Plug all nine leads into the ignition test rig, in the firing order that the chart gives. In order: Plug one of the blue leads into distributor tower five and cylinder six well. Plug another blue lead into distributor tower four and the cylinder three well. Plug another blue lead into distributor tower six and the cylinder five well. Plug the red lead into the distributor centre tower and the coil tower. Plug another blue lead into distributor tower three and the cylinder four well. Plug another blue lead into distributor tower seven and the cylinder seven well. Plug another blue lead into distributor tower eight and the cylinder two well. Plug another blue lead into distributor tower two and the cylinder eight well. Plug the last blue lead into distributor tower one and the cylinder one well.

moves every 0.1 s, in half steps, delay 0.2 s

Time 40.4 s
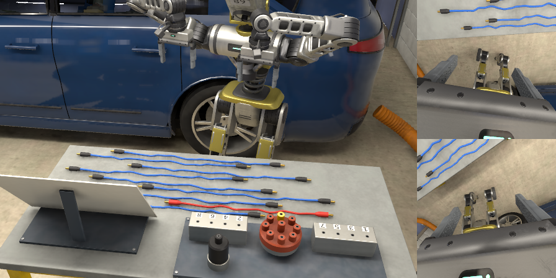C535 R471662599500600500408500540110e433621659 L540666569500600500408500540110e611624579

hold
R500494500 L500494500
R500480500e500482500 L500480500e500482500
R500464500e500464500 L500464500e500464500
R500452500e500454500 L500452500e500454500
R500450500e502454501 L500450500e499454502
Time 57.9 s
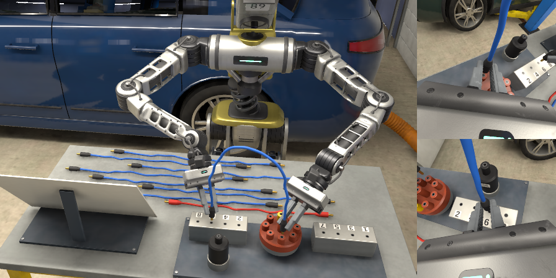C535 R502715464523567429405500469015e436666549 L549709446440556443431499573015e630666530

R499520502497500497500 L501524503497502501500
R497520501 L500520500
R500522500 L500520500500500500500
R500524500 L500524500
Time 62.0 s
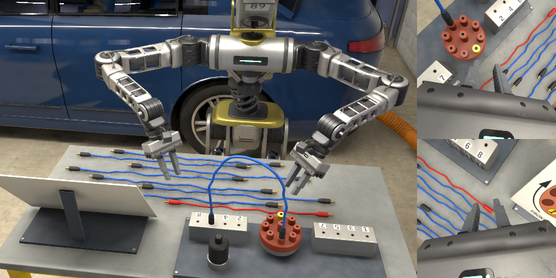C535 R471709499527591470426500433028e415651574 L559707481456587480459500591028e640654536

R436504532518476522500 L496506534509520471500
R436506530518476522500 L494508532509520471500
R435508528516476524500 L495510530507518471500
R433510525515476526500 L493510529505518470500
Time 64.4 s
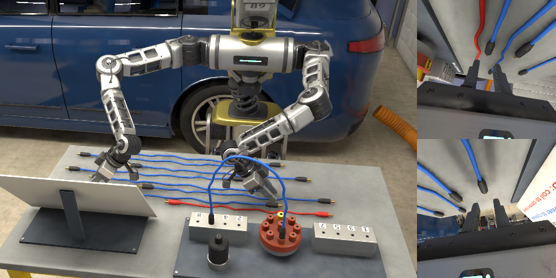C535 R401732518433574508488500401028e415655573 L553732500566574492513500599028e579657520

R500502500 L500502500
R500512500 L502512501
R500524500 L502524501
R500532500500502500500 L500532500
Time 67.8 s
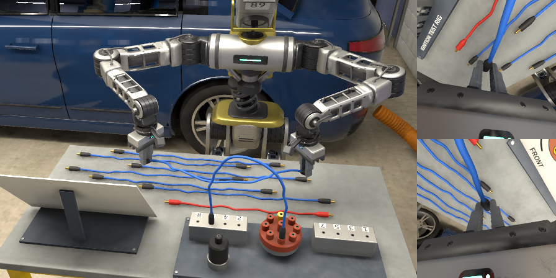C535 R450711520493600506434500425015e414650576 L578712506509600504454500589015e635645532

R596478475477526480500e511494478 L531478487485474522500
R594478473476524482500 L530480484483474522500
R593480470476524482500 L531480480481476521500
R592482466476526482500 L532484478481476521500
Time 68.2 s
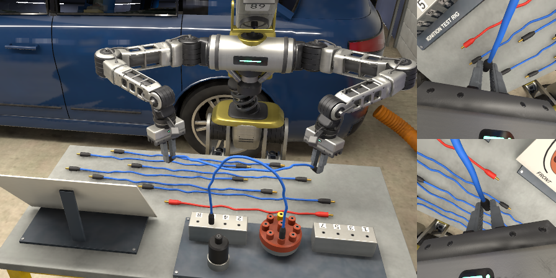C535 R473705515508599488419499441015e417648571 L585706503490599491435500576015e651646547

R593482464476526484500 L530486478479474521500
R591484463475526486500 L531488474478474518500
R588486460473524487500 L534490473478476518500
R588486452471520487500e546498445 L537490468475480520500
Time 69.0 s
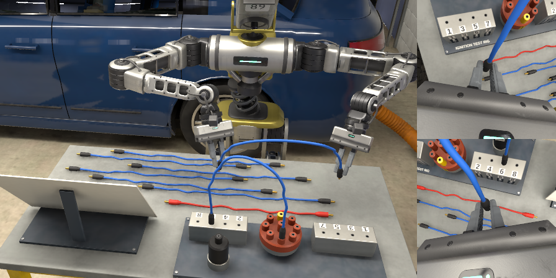C535 R510699498517584449405500468015e431648552 L599702491471584454415500553015e663651568

R587498429471500491500 L527504448476500516500
R586502426479500493500e576518459 L518508447484500510500
R582506425489500496500e585514461 L511510445490500505500
R577512421494500498500e592512466 L501514442
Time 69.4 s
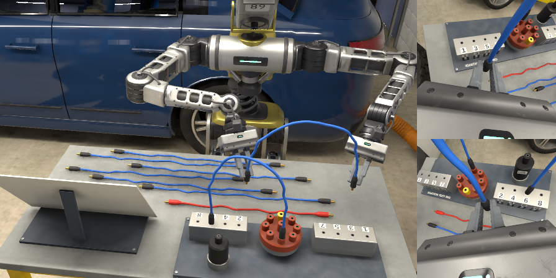C535 R532698481523568431405501469015e450655538 L606702479461569438415500553015e664652573

R571516419e590514473 L498520439
R565522418e597514478 L490526436
R561528418 L484530436
R548530425 L481532440
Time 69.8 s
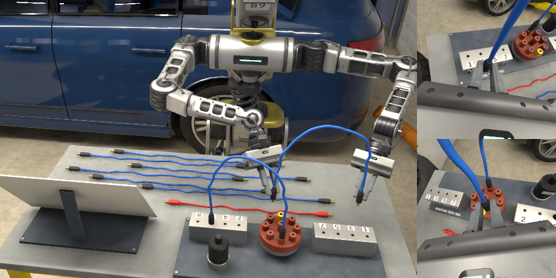C535 R547701466524567429405501469015e465656533 L606706467461567437415500553015e662652565

R533530435 L479532447
R519526452 L481526461e473502458
R508520467 L487518475e480500471
R501512484 L493508487
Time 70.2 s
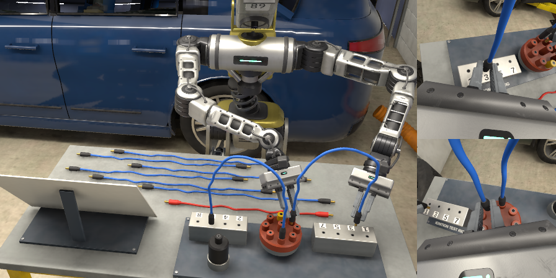C535 R558708451524567429405501469015e487662532 L601714454461567437415500553015e654655550

hold
L500500500
R498500499
hold
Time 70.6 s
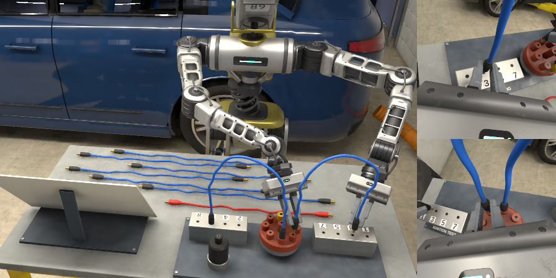C535 R558709449524566429405501469015e489663533 L600715452461567437415500553015e652655549

hold
hold
hold
hold
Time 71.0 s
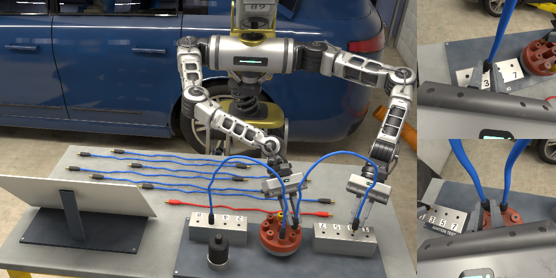C535 R558709448524566429405501469015e489663533 L601715452461567437415500553015e652655549

hold
hold
hold
hold
hold
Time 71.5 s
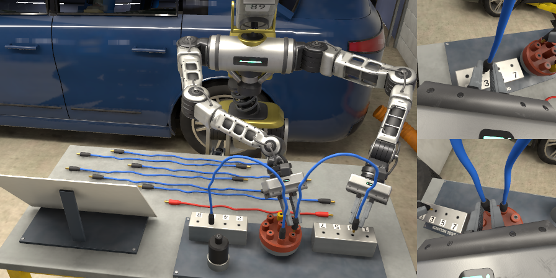C535 R558709448524566429405501469015e489663533 L600715452461567437415500553015e652655549

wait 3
R498506499498500499500 L502508501499498502500
R498514499 L501516503497498503500
R498520499497500501500 L501522503
R500522500 L499522502
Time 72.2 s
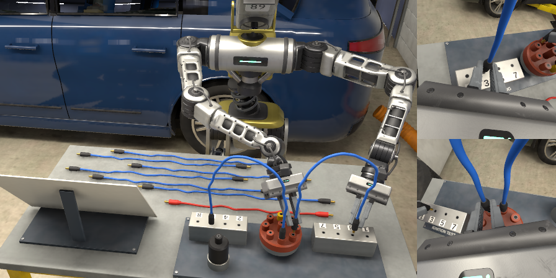C535 R558711448524566429405501469015e489664533 L601716453461566436415500552015e652656549

R500522500 L500520500
R500524500 L500522500
R499532497e510508503 L500528500
R499542497 L501534498
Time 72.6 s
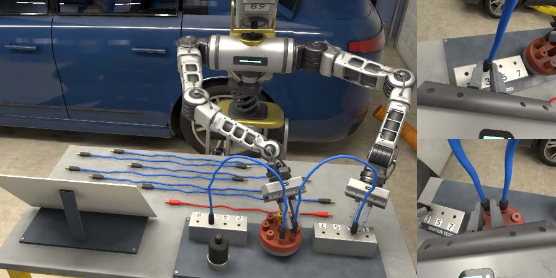C535 R558713449524564427405500469015e490665533 L601719453460565435415500552015e652657548

R499552497 L501534498
R499542497 L501538498
L501534498
hold
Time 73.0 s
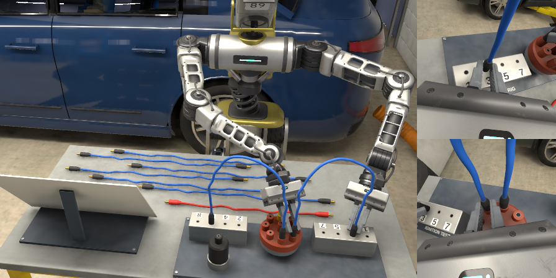C535 R558716449524563426405500469015e491667534 L601722453460564434415500552015e651658548

R499524497 L501524498
R499514497 L501514498
R499506497 L501506498
R499498497 L501498498
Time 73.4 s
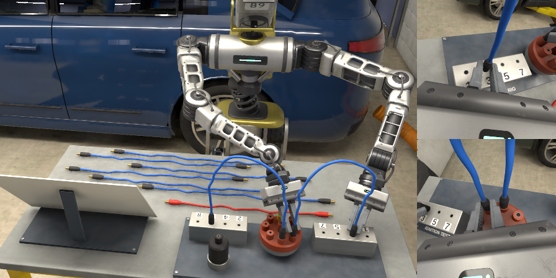C535 R558716449524564427405500469015e490667533 L601722453460564435415500552015e652658548

L500496500
hold
hold
hold
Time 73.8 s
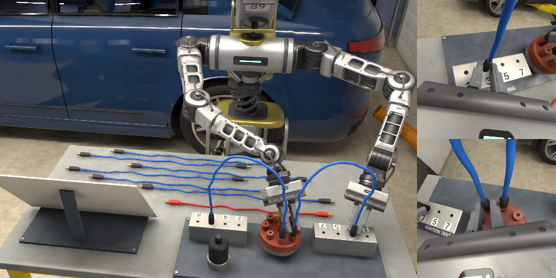C535 R558716448524565428405500469015e490666533 L601722453460566436415499552015e652658548

L500496500
R499498497500500500510 L500496500500500500510
R499498497500500500508 L500498500499500502508
R500500500
hold
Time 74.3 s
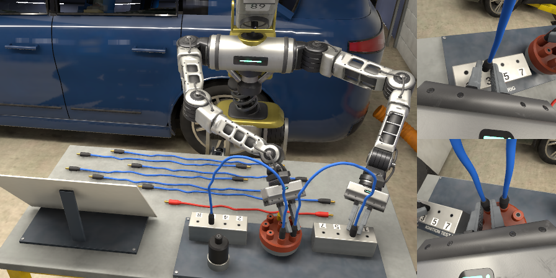C535 R558716448524566428405500469025e490666533 L601722453460566436415499552025e652658548

R499500504 L501500503
R493488517 L508490515
R484476533 L514476529
R472468550502500501500 L518466543501500498500
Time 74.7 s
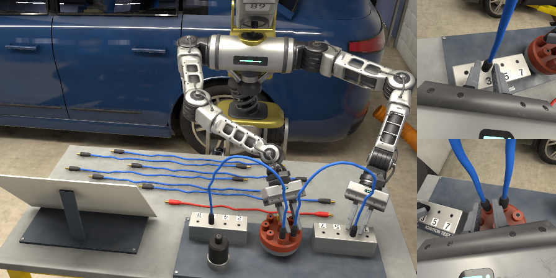C535 R557716449524566428405500469023e488666533 L601722453460565436415499552023e653657549

R462466563504496501500e419468498 L517464553503504497500
R450468573509488505500 L516468557508512494500
R443476575517480507505 L511474558514520490505
R443484568522476509500 L505480552519524485500
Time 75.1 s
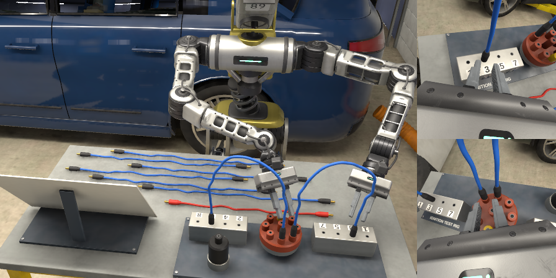C535 R551709461525567430406500467023e472660533 L605714463460567438416500554023e659654559

R446490561526476512500 L500486546522526484500
R447492557527476515500 L499490544522526482500
R443494556525474514500 L500492542520526481500
R439498554524474516500 L496492539519526481500
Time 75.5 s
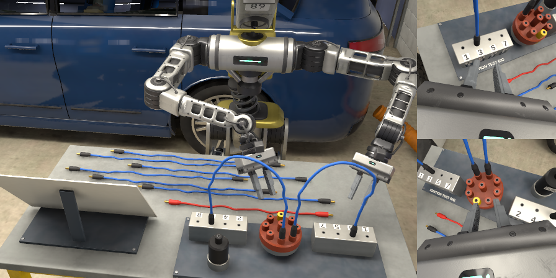C535 R540706473530577444412500453028e459655535 L606711473458577452425500566028e660653562

R437500554524474518500e458476521 L494496538517526478500e490486484
R438502552524476518500e462478520 L495498536517524478500e489484482
R433504553523476520500e464486520 L495500536515524478500
R430506552521474519500e466488521 L494502534514526475500
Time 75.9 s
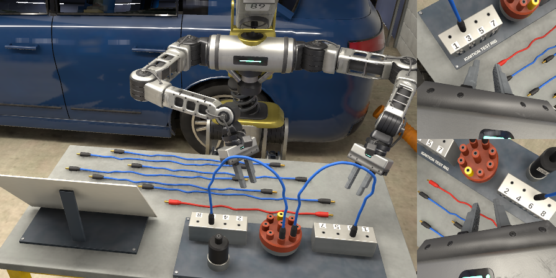C535 R526705486528590466423499436028e447649540 L605709483465590474440500580028e659650559

R428504549521474521500 L494504534514524475500
R427508546520476523500 L492504531514524475500
R429510545518476522500 L493506529512524474500
R426512542516476522500 L493508529510524474500
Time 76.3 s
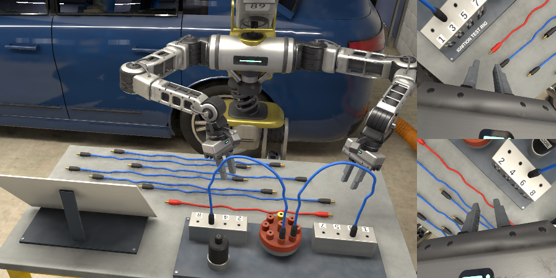C535 R511706497518597484436499423028e439647545 L604709490478597489456500590028e656648555

R426512542516476524500 L492508527508524475500
R427514540515476526500 L490508524508526475500
R428514536513476525500e485488514 L491510522506526473500
R427516532513476525500 L492512520504524472500
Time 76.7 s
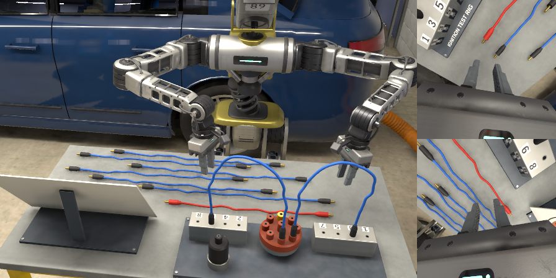C535 R497708505505600496449499414028e435646548 L603710495493600498471500596028e654646551

R428516530511476526500 L492514519504524472500
R430518531510476528500 L492516519504524472500
R431518527508476528500 L491516516502524473500
R432520525508476528500 L491516514498524472500
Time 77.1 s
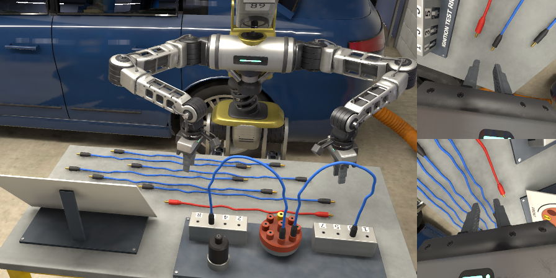C535 R479712513484599505468499405028e430645553 L601713500517599501492500600028e647645542

R432522523506478529500 L492518512499522470500
R431524520505484531500e494498505 L491522510497516468500e453496462
R431528519506490533500 L493526508496512465500e444500458
R434532517506494535500 L493530508496506465500
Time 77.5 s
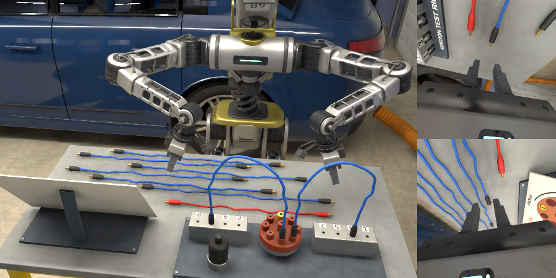C535 R464716519463593505485499401028e428645555 L599717503537593496509500600028e639645535

R439536515505498537500 L494534506496502465500
R445540510503500532500 L492540504497500470500
R454544507501500523500 L495544503496500478500
R471540506502500513500 L497540501498500487500
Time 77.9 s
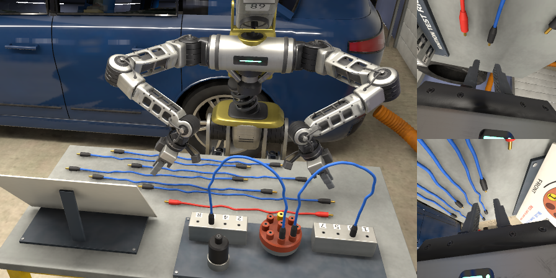C535 R452722522442581507489500401028e429647554 L598723504557582492513501599028e628647528

R487532502 L500530500
R496518501 L500518500
hold
hold
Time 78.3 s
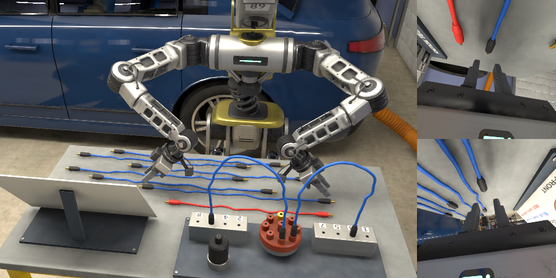C535 R445731523433574508488500401028e431652552 L597731505566574491513501599028e621653524

hold
R502512501 L501512498502498501500
R501526503 L503524499
R501534503 L502532501
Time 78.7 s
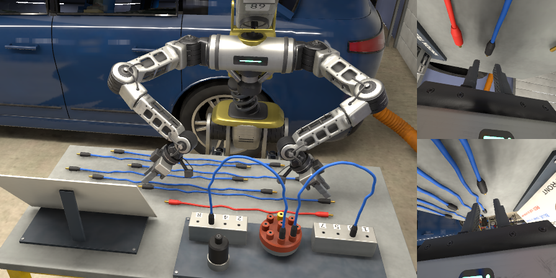C535 R445732523433574508488500401028e431653552 L597732505566574491513500599028e620654524

R500534500 L502534501
R500530500 L500530500
R500524500 L500522500
R500514500 L500514500
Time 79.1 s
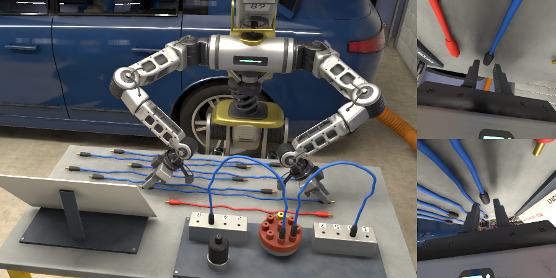C535 R445739523433574508488500401028e432657551 L597739505566574492512500599028e619658524

R500506500 L500508500
R500504500
R500502500e503494497
hold
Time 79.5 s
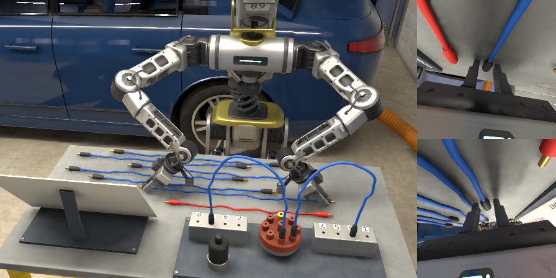C535 R445742523433574508488500401028e433658550 L597741504566575492512500599028e618659524

hold
hold
R500500500500500500472 L500500500500500500472
hold
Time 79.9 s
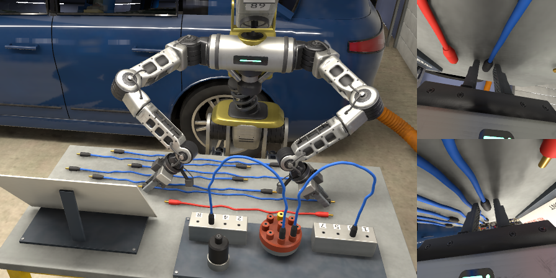C535 R445742523433574508488500401028e433657550 L597741504566575492512500599028e618659524

hold
hold
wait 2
R508478502499502497500 L501478503501496503500
R516456503498506493500 L505458504500492506500e525470508
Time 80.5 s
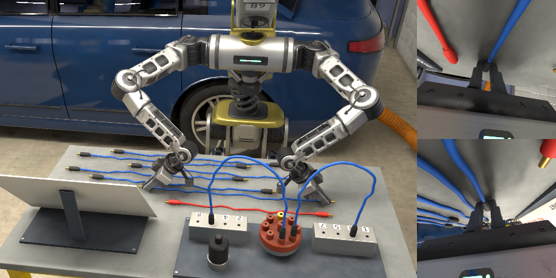C535 R445742523433574508488500401015e433657550 L597741504566575492512500599015e618659524

R525446501498514487500 L509446505500486513500e538460512
R529446501497520482500 L511448505500480519500e548464519
R531450501495522475500e491488510 L509450505501474523500e556470528
R534452498494522473500 L510454503500474527500
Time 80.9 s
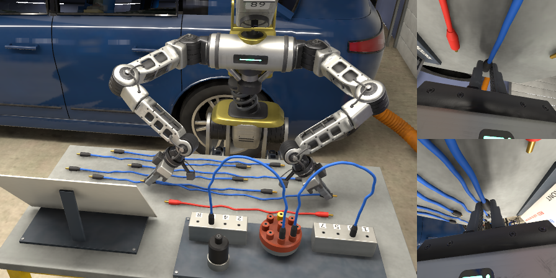C535 R448734523438578510483499401015e431653552 L598734505563578496507500600015e623654525

R535462500492524472500 L510462501499474529500
R537462497490524472500 L509462499497474529500
R542464494489522474500e483482520 L508462500496474528500
R544466493489522474500e492484512 L508466500494474527500
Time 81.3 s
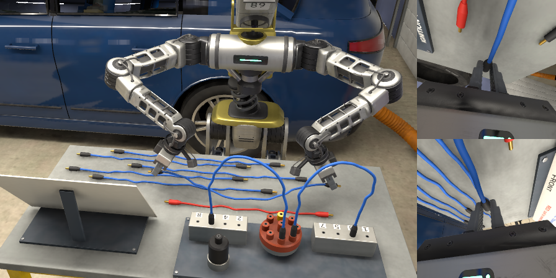C535 R456723523458590515465499406015e426649557 L601723506543590507485500599015e638647534

R547466489487524475500 L507468498492474527500
R550466488485524474500 L506468495492474527500
R554470487485522474500 L504470495489474528500
R555472484484522476500 L502472494487474527500e533496542
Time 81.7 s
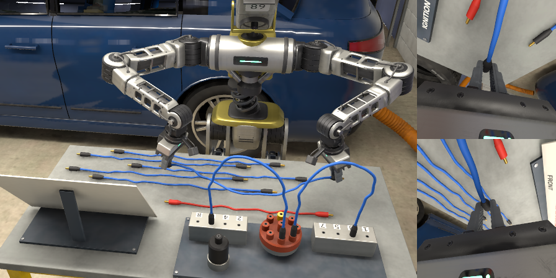C535 R466716521479597512449499414015e424646560 L602716506522597508466500594016e648647544

R556472480482524478500 L500474492488474526500e531496541
R559474478482524478500 L499476489486474525500e527500540
R560478477482522478500 L499480489484474524500
R560478475479522479500 L498478487484474524500
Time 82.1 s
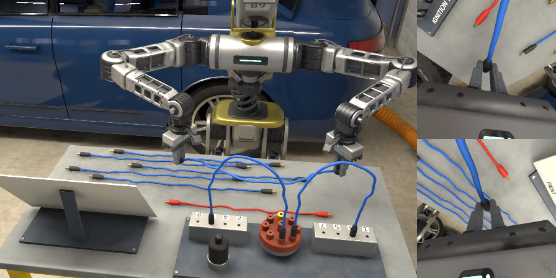C535 R478709518497600502435499424015e423645561 L603710504502600502448500586016e655646553

R561478473479522481500 L496480484483474522500
R559480470477522480500 L497482482481474521500
R558482468477522480500 L498486480481474521500
R557482465476524482500 L498486479479474521500
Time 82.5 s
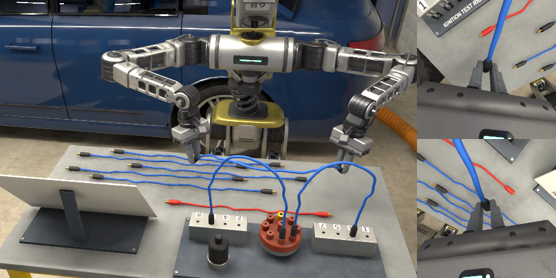C535 R490705513510599488424499435015e424645559 L602706502487599490434500576016e659647559

R556484461476522484500e519496479 L498486474477474520500
R555486458474520483500 L498488472475476520500
R555486452469516484500 L501492469473482519500
R556488446467512484500 L501492463471488520500
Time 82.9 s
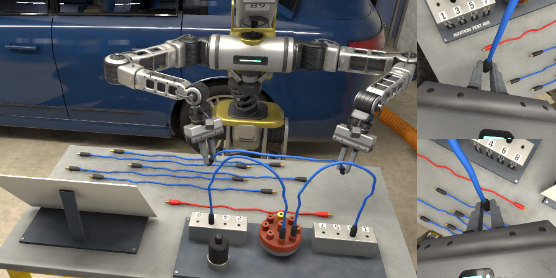C535 R502701506519593469414500449015e428645555 L602703497477593471421499561015e662649567

R556490440465506483500 L503496457468494522500
R554494433465502483500 L505500451468498522500
R555498423469500484500 L501504442471498518500
R559502411474500488500e549526463 L495508434477498514500e499500491
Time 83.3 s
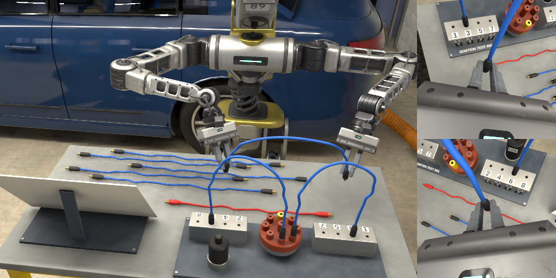C535 R516699492527578444410500457015e435650548 L602702488466578447415499553015e665652574

R561508406485500493500 L486516431487500509500e484498449
R560516408494500498500 L478522428e478496430
R557524409 L471526426e465498422
R553530410 L467532429
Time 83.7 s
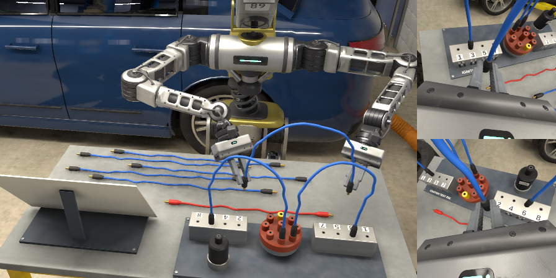C535 R527699476532567434410501457015e444654542 L601703476460567437415499553015e663652568

R543530421 L468536436
R533532435 L471534445
R521528452 L477526459
R514520469 L483520474
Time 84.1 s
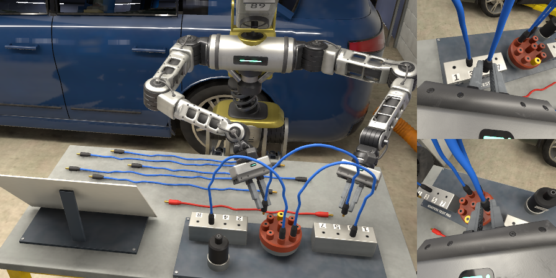C535 R539705458532567433410501457015e462658534 L594710460460566437415499553015e655653552

R505510485 L491512487
hold
hold
hold
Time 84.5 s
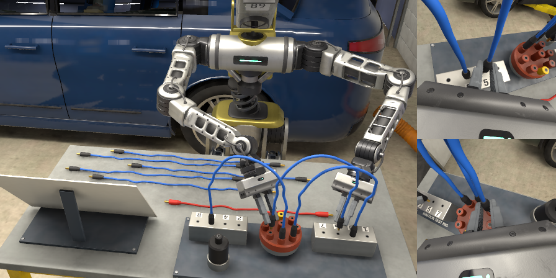C535 R543709450532567433410501457015e470661533 L591715454460566437415499553015e650655546

hold
hold
hold
hold
hold
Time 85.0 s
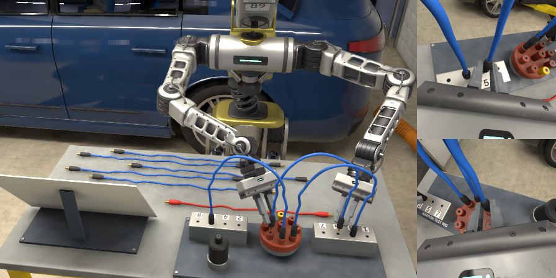C535 R543709450532567433410500457015e470661533 L591715454460566437415499553015e650655546

hold
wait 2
R501502498498500499500 L500500500491500503500
R499504497499500497500 L500500500484500505500
R500510500 L499506502488500505500
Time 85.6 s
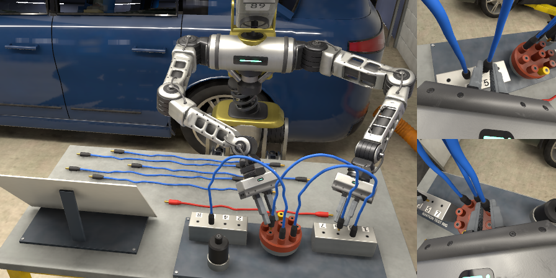C535 R542709450532567433410500457015e470661533 L591715454459565435415499553015e650655546

R500514500 L499512502495500503500
R500518500 L500518500
R500520500 L501520498
R500520500 L500522500
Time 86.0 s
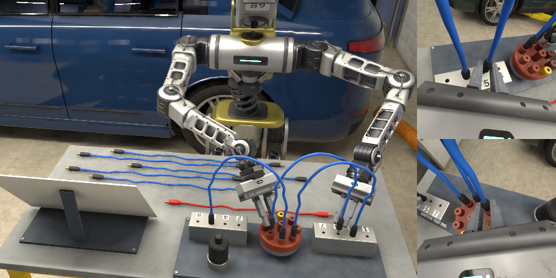C535 R542712450533566433410501457015e470662533 L591717454458560432415500553015e651657547

R500526500 L500522500
R501534498 L500532500
R501544498 L500542500
R501552498e510514501 L500550500
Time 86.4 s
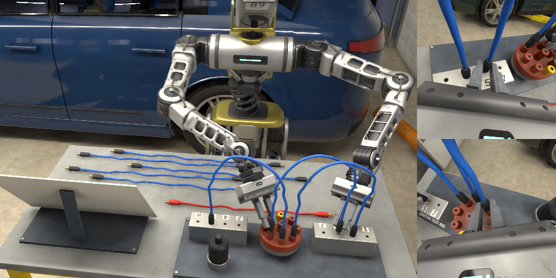C535 R542713450534565431410501457015e470664533 L591718454457558430415501553015e651659547

R501540498 L498546499
R501534498 L498534499
hold
R501526498 L500524500
